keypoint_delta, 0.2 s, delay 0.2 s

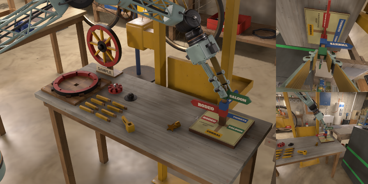R 335 770 1248, 44 82 -36, 63 0 77, 31. Base. Camera 970, -3 52 85, 100 5 0

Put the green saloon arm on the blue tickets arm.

R499524500506499508493500492 B500500500
